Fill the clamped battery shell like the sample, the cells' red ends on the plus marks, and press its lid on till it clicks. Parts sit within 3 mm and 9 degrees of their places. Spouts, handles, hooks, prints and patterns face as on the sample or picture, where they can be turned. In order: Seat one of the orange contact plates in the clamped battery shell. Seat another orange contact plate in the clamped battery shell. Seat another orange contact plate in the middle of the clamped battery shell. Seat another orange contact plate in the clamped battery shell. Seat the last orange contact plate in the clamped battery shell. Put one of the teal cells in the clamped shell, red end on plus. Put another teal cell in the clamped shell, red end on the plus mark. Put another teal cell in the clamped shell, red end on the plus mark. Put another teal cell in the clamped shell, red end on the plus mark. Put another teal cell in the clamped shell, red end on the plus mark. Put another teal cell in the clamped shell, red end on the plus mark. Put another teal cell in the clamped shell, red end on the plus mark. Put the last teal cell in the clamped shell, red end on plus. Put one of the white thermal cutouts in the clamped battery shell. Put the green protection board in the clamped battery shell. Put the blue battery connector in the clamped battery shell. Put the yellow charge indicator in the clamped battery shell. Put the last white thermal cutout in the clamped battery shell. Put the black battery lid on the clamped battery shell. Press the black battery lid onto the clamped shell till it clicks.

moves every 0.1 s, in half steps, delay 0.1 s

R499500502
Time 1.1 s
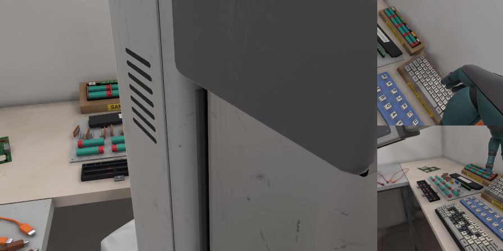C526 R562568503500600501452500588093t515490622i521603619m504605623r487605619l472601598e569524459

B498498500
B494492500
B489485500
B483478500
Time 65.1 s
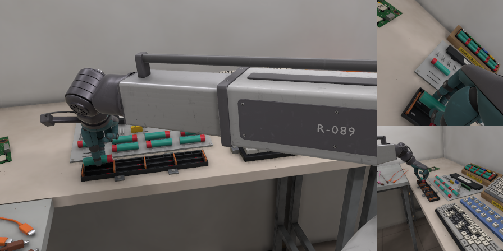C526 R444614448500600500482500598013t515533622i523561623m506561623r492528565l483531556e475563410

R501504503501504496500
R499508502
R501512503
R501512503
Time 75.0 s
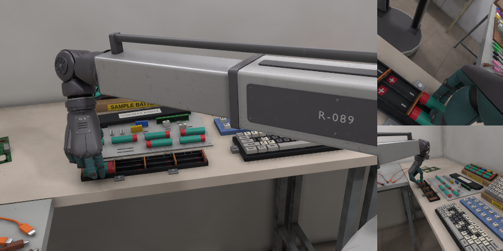C526 R445617441497597524516524404017t514532622i523564623m507564623r492529565l483531557e459561441

Rt501493500i500505500r499501505l499501504
Rt501492500i500504500r499501506l499500505
Rl500500510
R501494503t501494501r500502508l500501507
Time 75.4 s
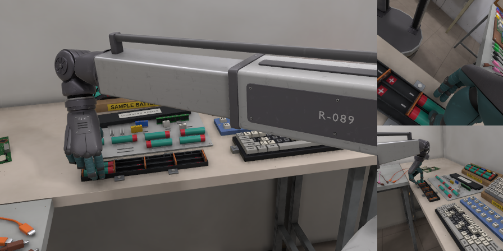C526 R445617441497597524516524404026t515527621i523568623m507569623r492530571l482531564e459561441

R501480503t501494501r500501503l500500506
R501470503499502502500t500499501r500501503l500501505
R502470504499504504500t500502500r500501503l500500504
R504478508498510511500t499503500
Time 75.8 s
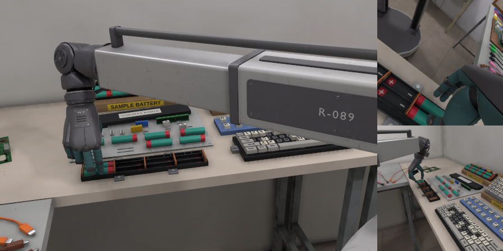C526 R445612441495597524515525404030t516524622i523568623m507569623r492531576l482532569e460557442

R507486512496520521500l500501502
R509494518497532534500t500502500
R512498525498546542500t500501500
R512500532500562533500
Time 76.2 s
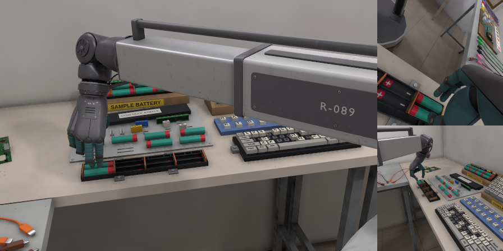C526 R446610445479594526481522404027t515526622i523568623m507569623r492532578l482533570e475556444

R510500535497578512500
R505500539489590495500
R503498543480596487500
R505498544476596486500
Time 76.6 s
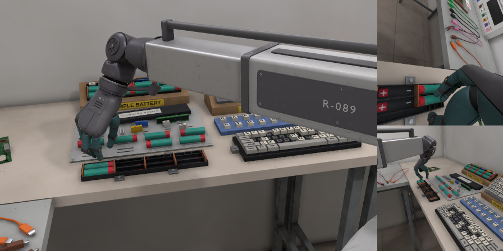C526 R448610454500597523426516435027t515526622i523568623m507569623r492532578l482533570e484556446

R506500545475594491500
R509500544478594497500
R512500544484592502500
R510500543491592506500
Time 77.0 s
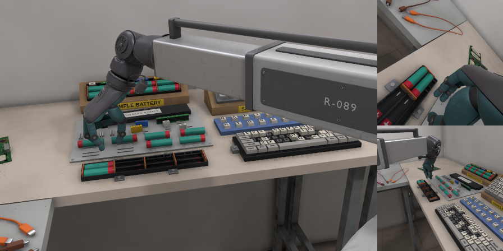C526 R450610462512599503401512495027t515526622i523568623m507569623r492532578l482533570e489557449

R511500541496590507500
R513500542499590509500
R513500542502590508500
R512498539506590506500
